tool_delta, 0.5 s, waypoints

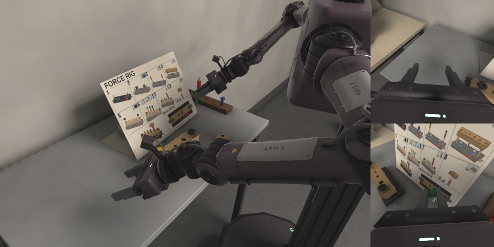R 78 551 1052, -80 58 -17, -20 0 98, 20. L -128 525 499, -80 58 17, 21 0 98, 70. Base. Camera 684, 3 55 83, 100 -5 0

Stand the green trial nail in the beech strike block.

R577333568522500485480 L500500500 B500500500
